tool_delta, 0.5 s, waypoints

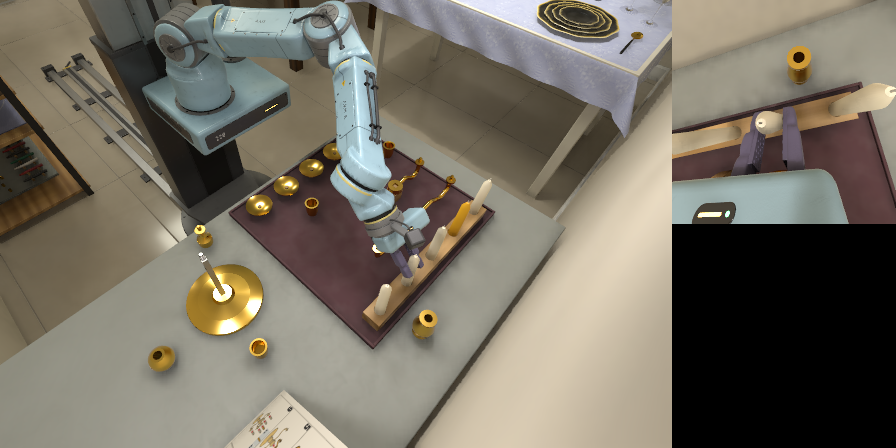R 142 583 312, 48 70 -54, -75 0 -67, 20. Camera 684, 2 82 58, 100 -2 0

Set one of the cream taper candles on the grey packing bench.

R508497492500500500480
